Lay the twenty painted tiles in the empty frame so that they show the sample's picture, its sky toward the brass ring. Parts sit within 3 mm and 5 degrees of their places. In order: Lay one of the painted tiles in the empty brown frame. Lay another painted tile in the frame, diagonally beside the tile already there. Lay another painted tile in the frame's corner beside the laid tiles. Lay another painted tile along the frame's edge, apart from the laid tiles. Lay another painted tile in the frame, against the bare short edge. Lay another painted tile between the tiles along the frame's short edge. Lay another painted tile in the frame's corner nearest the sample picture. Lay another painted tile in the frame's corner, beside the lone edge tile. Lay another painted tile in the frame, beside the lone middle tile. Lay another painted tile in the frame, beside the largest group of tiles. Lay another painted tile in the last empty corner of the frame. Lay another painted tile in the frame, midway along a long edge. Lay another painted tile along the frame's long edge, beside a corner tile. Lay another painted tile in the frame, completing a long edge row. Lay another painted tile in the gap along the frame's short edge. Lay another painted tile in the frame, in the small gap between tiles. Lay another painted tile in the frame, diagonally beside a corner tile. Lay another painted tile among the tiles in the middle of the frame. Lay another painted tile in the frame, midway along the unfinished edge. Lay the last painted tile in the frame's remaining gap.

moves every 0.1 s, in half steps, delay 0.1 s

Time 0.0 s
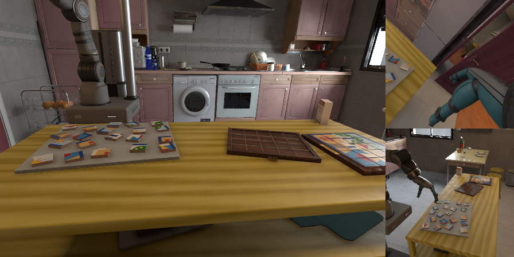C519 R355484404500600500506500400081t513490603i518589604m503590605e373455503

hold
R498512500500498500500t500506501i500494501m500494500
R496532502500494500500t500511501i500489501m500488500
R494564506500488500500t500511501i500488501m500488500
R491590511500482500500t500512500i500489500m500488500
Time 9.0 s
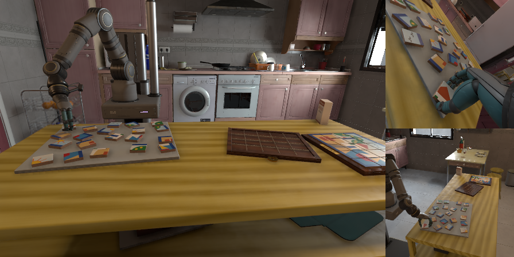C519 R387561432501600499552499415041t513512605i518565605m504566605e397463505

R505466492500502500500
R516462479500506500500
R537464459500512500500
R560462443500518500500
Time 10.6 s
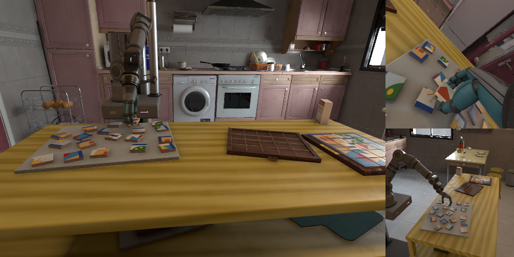C519 R455551422500600501495501400041t513512605i518565605m504566605e445470518

R592520491500524498500
R564520491500516498500
R538514495500510500500
R516508497
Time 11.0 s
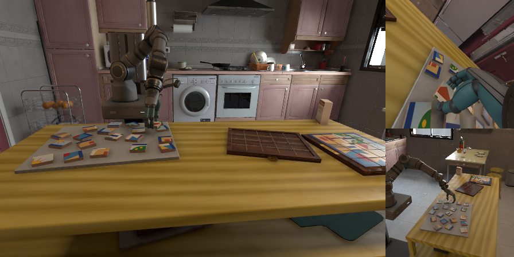C519 R469555421500600501482501402041t513512605i518565605m504566605e456480519

hold
hold
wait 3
R496498498
hold
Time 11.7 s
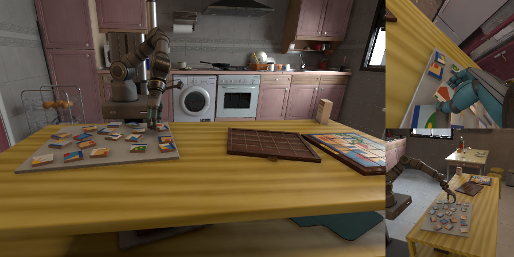C519 R469555421500600501482501402041t513512605i518565605m504566605e457481519

R496498498
hold
hold
B501502500
B503509500
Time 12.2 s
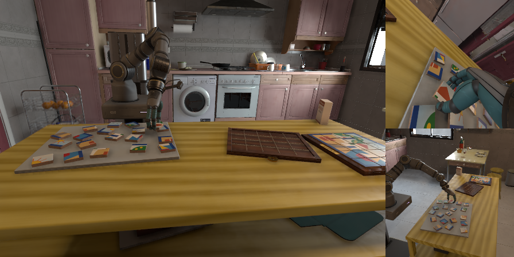C519 R469555420500600501482501402041t513512605i518565605m504566605e457481519

B506519500
B509529500
B512538500
B514547500
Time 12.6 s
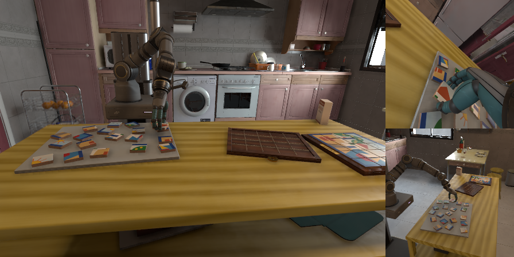C519 R478555419500600501482501402041t513512605i518565605m504566605e468481516

B517554500
R500500500 B519560500
B520564500
B520566500
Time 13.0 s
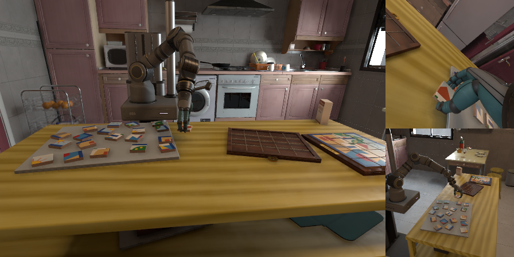C519 R502555414500600501482501402041t513512605i518565605m504566605e493481512

B521567500
B521567500
B521565500
B519561500
